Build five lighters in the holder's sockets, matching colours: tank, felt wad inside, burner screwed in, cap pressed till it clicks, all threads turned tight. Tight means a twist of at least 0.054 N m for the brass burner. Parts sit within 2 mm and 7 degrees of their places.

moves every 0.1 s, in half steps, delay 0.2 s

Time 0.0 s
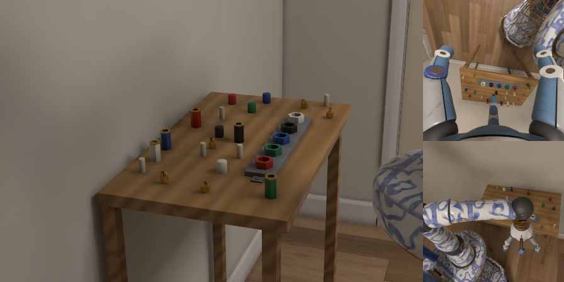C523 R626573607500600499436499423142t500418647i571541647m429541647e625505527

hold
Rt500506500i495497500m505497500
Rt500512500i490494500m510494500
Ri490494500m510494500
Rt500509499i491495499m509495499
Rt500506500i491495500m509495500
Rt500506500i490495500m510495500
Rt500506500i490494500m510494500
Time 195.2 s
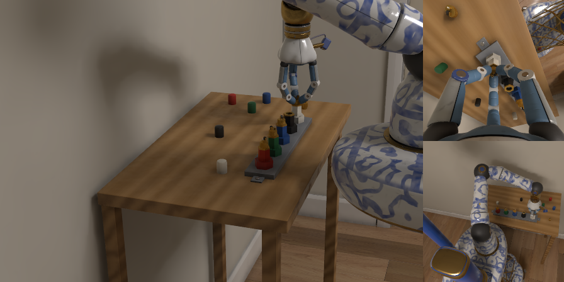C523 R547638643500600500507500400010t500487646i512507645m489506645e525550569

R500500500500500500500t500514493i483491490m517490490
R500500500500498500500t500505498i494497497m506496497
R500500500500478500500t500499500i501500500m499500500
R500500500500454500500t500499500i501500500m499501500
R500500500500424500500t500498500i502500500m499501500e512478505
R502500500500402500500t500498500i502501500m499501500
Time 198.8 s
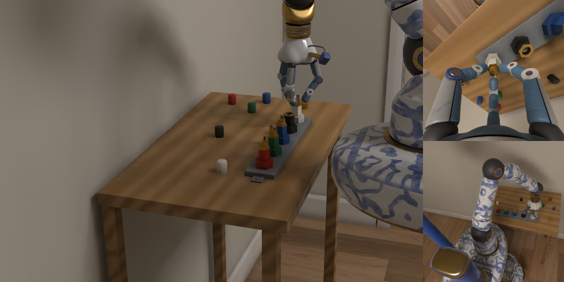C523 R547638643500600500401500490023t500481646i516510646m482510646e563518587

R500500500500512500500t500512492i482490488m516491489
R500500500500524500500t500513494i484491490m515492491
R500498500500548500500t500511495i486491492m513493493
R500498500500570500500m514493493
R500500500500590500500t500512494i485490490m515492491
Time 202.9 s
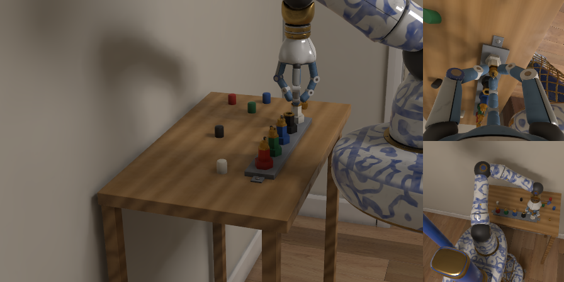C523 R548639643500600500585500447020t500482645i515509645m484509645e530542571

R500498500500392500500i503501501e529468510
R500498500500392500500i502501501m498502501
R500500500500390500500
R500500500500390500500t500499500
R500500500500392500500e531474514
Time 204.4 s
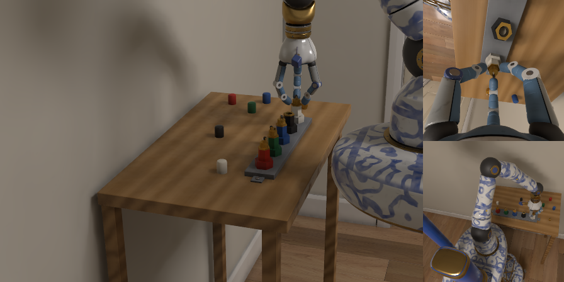C523 R548639643500600500421500562028t500478646i519510647m481511646e558520585

R500500500500432500500
R500498500500470500500
hold
hold
R502500500500500500500
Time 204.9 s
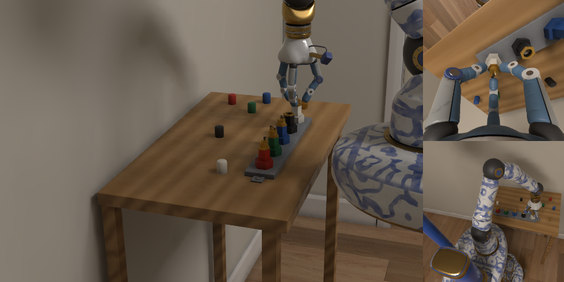C523 R547639643500600500402500482028t500478646i519510647m481511646e563518588

hold
R500500500
Rt500502501i497499500m502499501
Rt500508501i492496500m506496501
Rt500507500i494497500m506496500
R500498500500502500500t500506497i491495496m508495496
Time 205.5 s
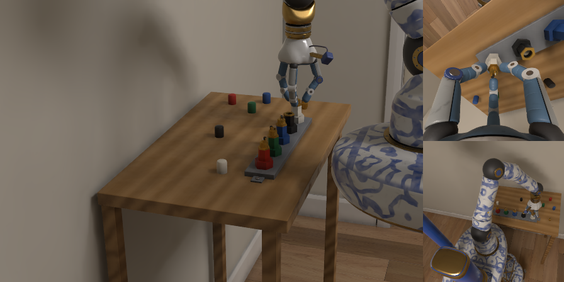C523 R548639643500600500402500481027t500478646i519510647m481511646e563518588

R500498500500504500500t500503499i498499499m503498499
R500500500500512500500i497498499m503499499
R500500500500524500500t500509497i489494495m511494495
R500500500500548500500t500516492i480488488m520489488
R500500500500570500500t500519489i477486483m523487484
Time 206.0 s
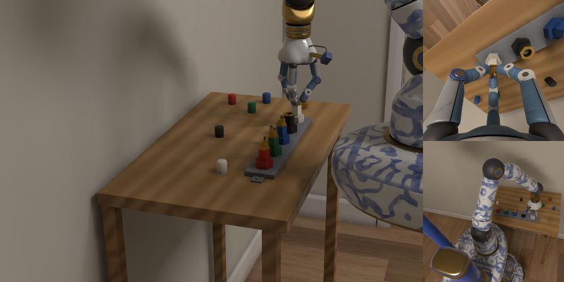C523 R547639643500600500401500486014t500485646i513507646m487507646e563518587

R500498500500590500500i477487484
R500498500498602500500m521487485e469512484
R500500500500608500500t500517490
R500500500500608500500
R500500500500608500500
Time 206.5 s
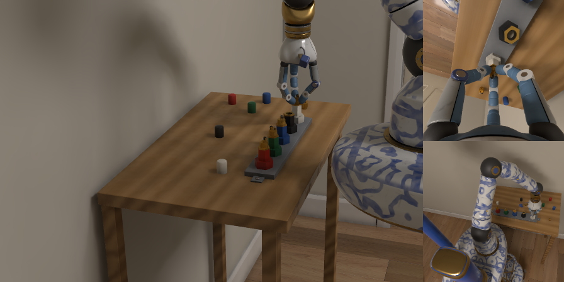C523 R548639643500600500416500554010t500487646i511506646m489507646e557520584

R500500500500610500500e463520480
R500500500500608502500
R500500500500608502500
R500500500500610500500e461528480
R500500500500608500500
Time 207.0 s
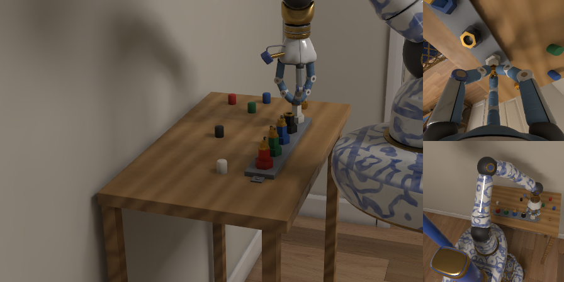C523 R547639643500600500504500600010t500487646i511506646m489506646e548525580

R500500500500608500500
R500500500500608500500
R500500500500610500500e463536482
R500500500500606500500
R500500500500586500500
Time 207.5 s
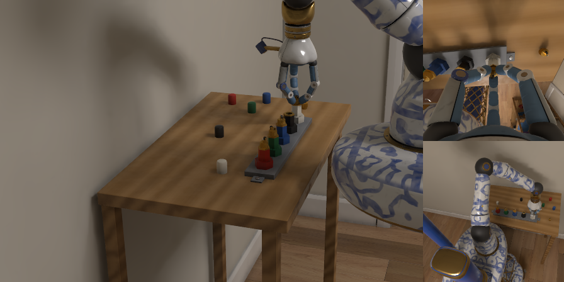C523 R547639643500600500588500547010t500487646i511506646m489506646e538533575

R500500502500570500500
R500500502500562500500i476490484m519485486
R500500500500560500500e481522491
R502500500502560500500m517483486
R500500500500556500500i474493484m517481485
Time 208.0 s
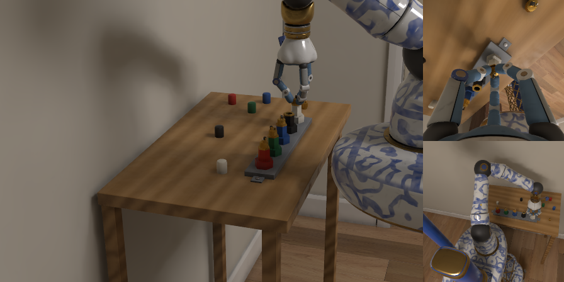C523 R547639643500600499595500470010t500487646i513504646m491509645e532540572

R500500502500544500500m516480486
R502500502500528500500i473496484m514480486
R500500500500498500500
R500500500500488500500i472497484m513478486
hold
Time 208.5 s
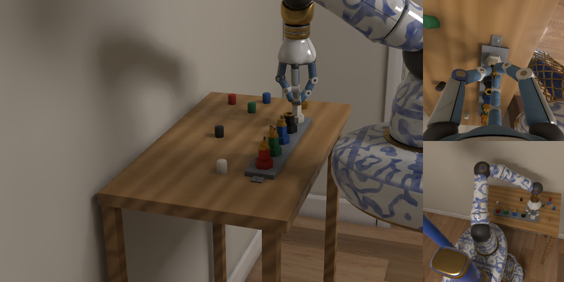C523 R547639643500600500573500431010t500487645i514502646m493510645e529544571

Rt501517491i471498484m512477486
hold
Rt501514492i475499487m514482488
Rt500506497i490498496m506493496
Rt500499500i501500500m500501500
Rt500499500m499500500
Rt500498500i501501500m498500500
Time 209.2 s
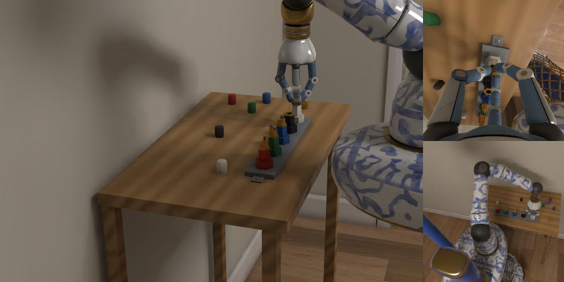C523 R547639643500600500576500435011t500487646i514502646m492511645e529543571

Rt500498500i501502500m498500500
R500498500500498500500t500496500i504503500m495501500
R500494500500468500500t500495500i503505500m493500500
R500488500500430500500i502505500
R502480504500412500500i500505501m495499501e524466507
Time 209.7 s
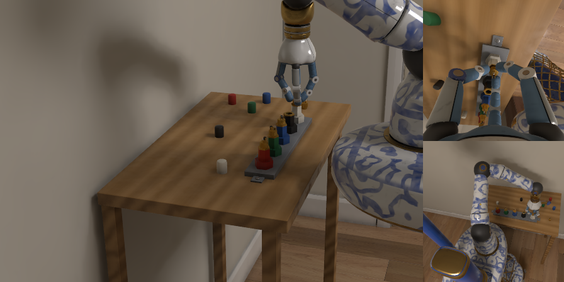C523 R547639643500600500579500439019t500483646i517504646m488512646e529543571

R502470508500408500500t500499501e529464508
R505474522500408500500m498499501e531468522
R512482539500406500500i500501500
R515490553500406500500
R517496557500408500500
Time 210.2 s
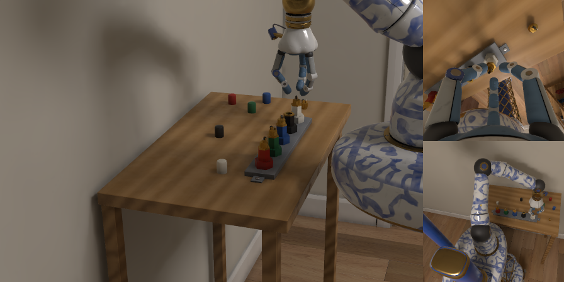C523 R548633646500600500598500518026t500479647i518510647m482511647e536534573

R520500559500408500500
R520502561500408500500e526504559
R518512559500408500500
R515524555502408500500
R515534543502406500500
